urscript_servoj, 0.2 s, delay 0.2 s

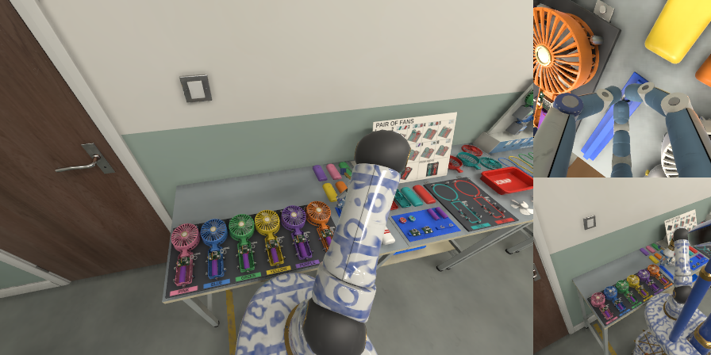R joints 32 46 -17 89 32 66 29, 458 -270 44, 3 37 -93, -7 -92 -37, 7, tips 0 -9 146, 11 6 147, -11 5 146. Torso joints 504. Base. Camera 41 134 731, 67 -14 -73, -20 -98 0
servoj([0.5615, 0.8029, -0.3043, 1.5487, 0.5648, 1.1488, 0.5114])
rq_move(243)
set_thumb([0.000, -0.009, 0.146])
set_index([0.011, 0.006, 0.147])
set_middle([-0.011, 0.005, 0.146])
set_torso([0.504])
set_base([0.000, 0.000, 0.0000])

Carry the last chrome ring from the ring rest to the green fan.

servoj([0.4595, 0.6202, -0.2985, 1.7922, 0.5619, 1.0713, 0.5483])
rq_move(249)
set_index([0.008, 0.005, 0.146])
set_middle([-0.008, 0.005, 0.145])
set_base([0.000, 0.000, -0.0001])
